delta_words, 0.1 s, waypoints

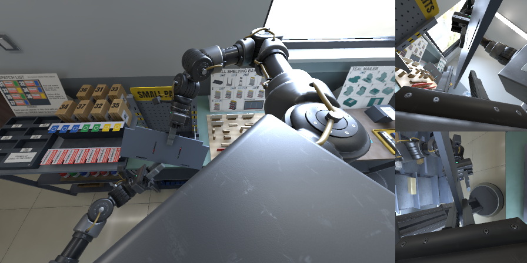R -106 453 263, -31 72 -62, -20 59 79, 8. L -144 524 201, 79 -39 48, 19 -58 -79, 36. Base. Head -41 56. Camera 795, 0 83 56, 100 0 0

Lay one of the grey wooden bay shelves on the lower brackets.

R right 0 tipaway 0 close 8 L right 34 up 16 away 20 tipnear 1 ccw 1 B500500500 E501500
